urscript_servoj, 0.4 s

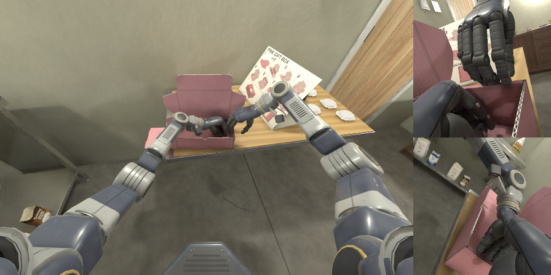R joints 30 71 -66 48 103 -83 -80, 588 -141 860, 2 13 -99, -2 99 13, 31, tips 15 23 125, 21 71 125, 4 68 122, -13 71 122, -27 73 109. L joints -2 53 -30 32 93 -55 -62, 626 -90 799, -7 -57 -82, -53 71 -45, 0, tips 12 -45 118, 24 -45 124, 3 -50 125, -12 -51 121, -27 -53 109. Torso joints 507. Base. Head 0 49. Camera 106 0 1366, 66 0 -75, 0 -100 0
servoj([0.5195, 1.2365, -1.1581, 0.8363, 1.8036, -1.4478, -1.3888]) # right
rq_move(171) # right
set_thumb([0.015, 0.023, 0.125]) # right
set_index([0.021, 0.071, 0.125]) # right
set_middle([0.004, 0.068, 0.122]) # right
set_ring([-0.013, 0.071, 0.122]) # right
set_little([-0.027, 0.073, 0.109]) # right
servoj([-0.0315, 0.9310, -0.5276, 0.5562, 1.6153, -0.9683, -1.0771]) # left
rq_move(255) # left
set_thumb([0.012, -0.045, 0.118]) # left
set_index([0.024, -0.045, 0.124]) # left
set_middle([0.003, -0.050, 0.125]) # left
set_ring([-0.012, -0.051, 0.121]) # left
set_little([-0.027, -0.053, 0.109]) # left
set_torso([0.507])
set_base([0.000, 0.000, 0.0000])
set_head([-0.0008, 0.8515])

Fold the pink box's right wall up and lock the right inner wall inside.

servoj([0.5096, 1.2537, -1.1650, 0.8337, 1.7772, -1.4689, -1.3545]) # right
rq_move(152) # right
set_index([0.021, 0.069, 0.125]) # right
set_middle([0.002, 0.085, 0.130]) # right
servoj([-0.0319, 0.9341, -0.5272, 0.5529, 1.6155, -0.9693, -1.0763]) # left
rq_move(254) # left
set_thumb([0.010, -0.036, 0.123]) # left
set_index([0.022, -0.052, 0.127]) # left
set_middle([0.004, -0.050, 0.126]) # left
set_ring([-0.012, -0.051, 0.122]) # left
set_torso([0.506])
